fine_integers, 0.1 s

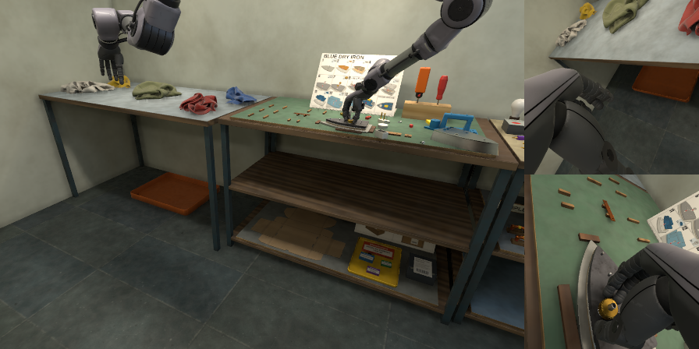R 168 -381 834, 0 0 -100, 99 -12 0, 30, tips 15 24 124, 22 69 125, 5 69 125, -11 40 66, -27 38 59. L 592 425 985, 0 0 -100, -100 0 0, 96, tips 15 12 123, 26 -105 124, 5 -106 125, -16 -106 122, -40 -102 103. Base. Camera -694 491 1141, 80 -43 -43, -47 -88 1
16813,-38135,83404,23475,20870,23,2981,1519,2436,12440,2247,6925,12543,500,6910,12505,-1128,3979,6572,-2703,3754,5937,59217,42514,98468,22214,-22208,-5,9600,1504,1197,12309,2592,-10542,12444,500,-10618,12530,-1612,-10634,12168,-3972,-10202,10318,0,0,0

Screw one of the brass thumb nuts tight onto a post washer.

16772,-38330,83404,19817,24374,24,2989,1528,2446,12441,2209,6923,12544,500,6903,12508,-1148,3977,6582,-2756,3742,5865,59225,42507,98483,22216,-22214,2,9600,1500,1196,12309,2592,-10542,12444,500,-10618,12530,-1612,-10634,12168,-3972,-10202,10319,0,-1,0
